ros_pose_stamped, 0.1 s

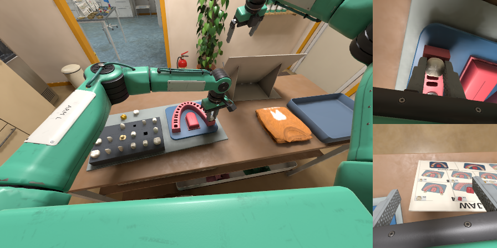R 821 -309 341, 42 -4 -91, 23 -96 15, 110. L 541 -158 73, 0 -1 -100, -31 95 -1, 25. Base. Camera 132 -6 547, 62 -4 -78, -6 -100 0
right_pose: {position: {x: 0.8206, y: -0.3085, z: 0.3411}, orientation: {x: 0.968, y: 0.127, z: 0.212, w: 0.049}}
right_gripper: {position: 0.1100}
left_pose: {position: {x: 0.5409, y: -0.1581, z: 0.0734}, orientation: {x: -0.156, y: 0.988, z: -0.005, w: 0.000}}
left_gripper: {position: 0.0250}
base: {forward: 0.0000, left: 0.0000, turn_left: 0.000}

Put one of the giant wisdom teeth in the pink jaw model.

right_pose: {position: {x: 0.8207, y: -0.3083, z: 0.3411}, orientation: {x: 0.968, y: 0.128, z: 0.212, w: 0.050}}
left_pose: {position: {x: 0.5409, y: -0.1580, z: 0.0724}, orientation: {x: -0.156, y: 0.988, z: -0.005, w: 0.000}}
left_gripper: {position: 0.0410}
